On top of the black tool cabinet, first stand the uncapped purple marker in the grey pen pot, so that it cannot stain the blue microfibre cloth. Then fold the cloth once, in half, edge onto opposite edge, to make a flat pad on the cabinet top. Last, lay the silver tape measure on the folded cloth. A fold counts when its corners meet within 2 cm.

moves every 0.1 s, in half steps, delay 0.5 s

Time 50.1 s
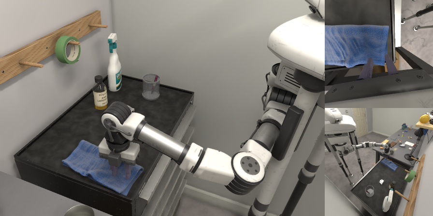C536 R481678403501600500595499469033e563644378

hold
hold
R502508501500500500496
R503518503e502524504
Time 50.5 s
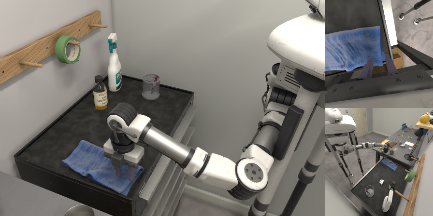C536 R483678402500600500591500459033e565648377

R503530503e503532505
R503536503e503540508
R504534501e503538508
R503528500e503536508
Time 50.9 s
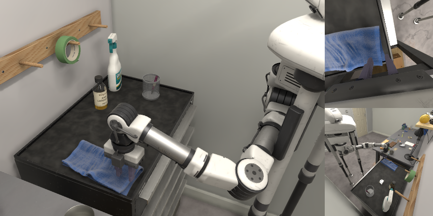C536 R483678402500600500591500458033e566648377

R500518500e500520506
R500512500500500500494
R499506502
R496502502500500500488e498486496
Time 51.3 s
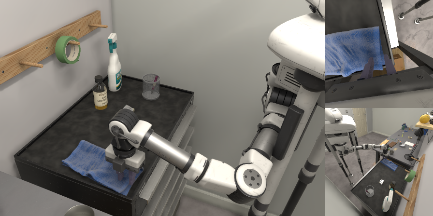C536 R484684402500600500591500458029e566654378

R495500503e497478495
R496500502500500500492e497476495
R495500503e498480496
R495500503500500500497e495478496
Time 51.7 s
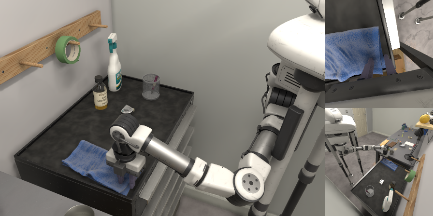C536 R484688402500600500591500458029e567658379

R495500503e495478496
R495500503e497482497
R495500503e497482497
R495502503e497482497
